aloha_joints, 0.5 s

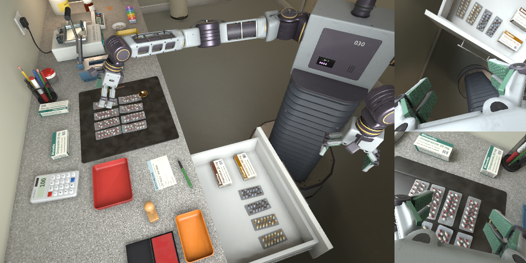R joints 80 58 -53 38 55 -74 18, 685 -813 232, 37 -34 -86, -68 -74 0, 112. L joints 104 33 -89 91 -78 98 -121, 578 93 282, 0 0 -100, 0 -100 0, 112. Torso joints 263. Camera 1157 -110 940, -54 -30 -78, -47 88 -1
[1.817, 0.569, -1.561, 1.590, -1.362, 1.707, -2.104, 1.00, 1.402, 1.010, -0.925, 0.657, 0.952, -1.285, 0.314, 1.00, 0.263]

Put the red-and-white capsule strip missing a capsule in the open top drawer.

[1.817, 0.569, -1.561, 1.590, -1.362, 1.707, -2.104, 1.00, 1.426, 0.956, -0.942, 0.606, 0.906, -1.272, 0.348, 1.00, 0.263]
